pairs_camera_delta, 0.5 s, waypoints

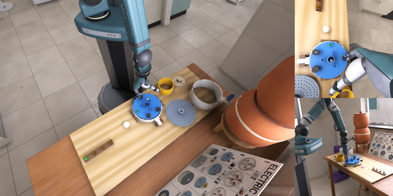R 6 -29 753, 57 49 66, -81 19 56, 96, tips 15 -12 123, 25 112 122, 7 110 125. Base. Camera 748, 2 -52 -86

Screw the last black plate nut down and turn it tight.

position x=-14 y=-33 z=+20 rotation rx=+0.8 ry=-27.8 rz=-47.4 thumb thumb_x=+0 thumb_y=-1 thumb_z=+0 index index_x=-1 index_y=-5 index_z=+2 middle middle_x=-1 middle_y=+11 middle_z=-4
